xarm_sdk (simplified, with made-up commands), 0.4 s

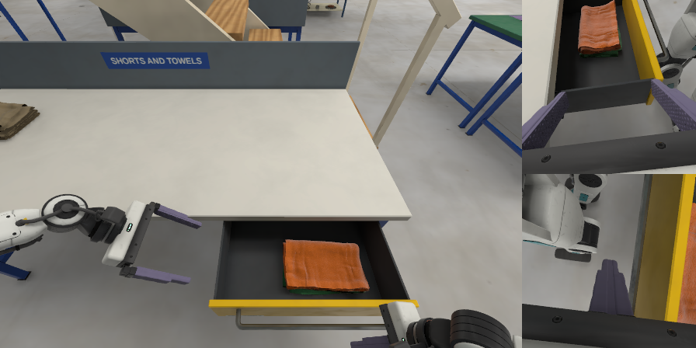R 163 -223 729, 0 34 -94, 100 0 0, 0. L 348 177 832, 0 -73 -68, -100 0 1, 128. Base. Head 0 49. Camera 148 0 1356, 65 0 -76, 0 -100 0
right.set_servo_cartesian([162.6, -223.4, 729.1, -179.8, -20.0, 89.8])
right.set_gripper_position(0)
left.set_servo_cartesian([348.3, 176.7, 831.5, 179.6, -46.8, -89.7])
left.set_gripper_position(847)
base.move(0.0, 0.0, 0.0)
head.move(0.0, 49.3)

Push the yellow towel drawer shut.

right.set_servo_cartesian([198.8, -222.6, 723.6, -181.4, -19.9, 90.4])
right.set_gripper_position(3)
left.set_servo_cartesian([348.1, 176.9, 831.4, 179.5, -46.8, -89.7])
base.move(0.1, 0.0, 0.0)
